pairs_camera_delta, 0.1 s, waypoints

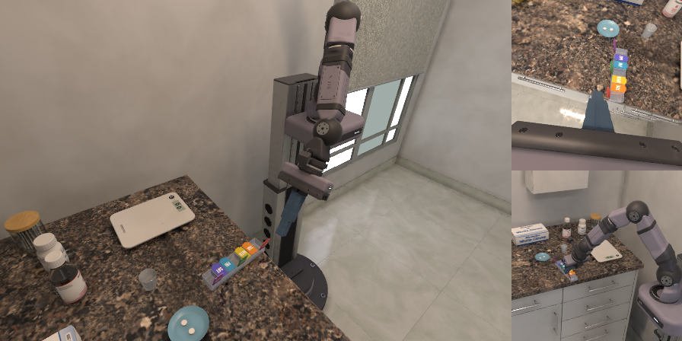R 69 154 701, -39 91 13, -72 -39 57, 0. Camera 607, 2 -84 -54

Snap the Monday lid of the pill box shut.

position x=-6 y=+10 z=+2 rotation rx=-0.1 ry=+0.0 rz=+0.0 grip=+1
